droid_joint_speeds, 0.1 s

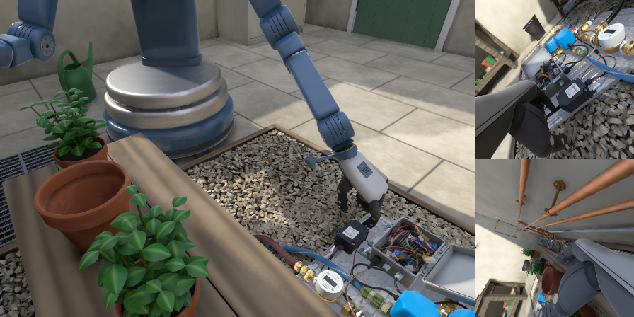R joints 23 13 -4 84 77 -60 49, 831 -105 553, 2 100 1, 91 -1 -42, 136, tips 21 -16 175, 30 148 177, 6 149 178, -18 150 173, -40 147 146. L joints 12 33 0 50 4 -42 41, 621 760 94, -11 6 -99, -68 -73 4, 38, tips 21 -30 177, 21 -116 179, 9 -62 105, -14 -57 93, -30 -55 85. Torso joints 11. Camera 1295 485 775, -80 -10 -59, -11 99 -2

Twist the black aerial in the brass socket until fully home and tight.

[0.00, 0.00, 0.00, 0.00, 0.00, 0.00, 0.00, 0.00, 0.000, 0.000, 0.000, 0.000, 0.000, 0.000, 0.000, 0.000, 0.000, 0.000, 0.000, 0.000, 0.000, 0.000, 0.000, 0.01, 0.00, -0.01, -0.01, 0.00, 0.01, 0.00, 0.84, 0.000, 0.000, 0.000, -0.001, 0.023, 0.000, 0.000, 0.000, 0.000, 0.000, 0.000, 0.000, 0.000, 0.000, 0.000, 0.001]
